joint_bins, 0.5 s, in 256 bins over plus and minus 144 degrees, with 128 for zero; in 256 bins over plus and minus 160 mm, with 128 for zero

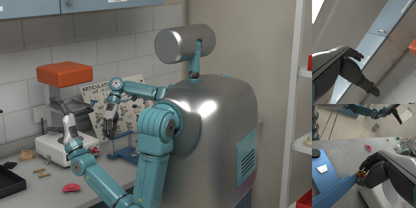R joints 70 27 -51 58 93 -91 -75, 543 -180 1022, 0 0 -100, -17 99 0, 24, tips 15 27 124, 24 66 125, 6 65 125. L joints 4 7 -2 119 2 21 -1, 497 217 1236, 97 -6 22, 23 8 -97, 96, tips 15 12 123, 21 -106 124, 4 -106 125. Torso joints 385. Base. Camera -610 1304 1735, 50 -81 -29, -85 -52 -1

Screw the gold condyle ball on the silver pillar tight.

127 129 128 130 128 130 131 12 128 132 127 127 126 127 128 126 127 128 128 128 128 128 128 128 255 128 128 128 128 128 128 128 128 128 128 128 128 128
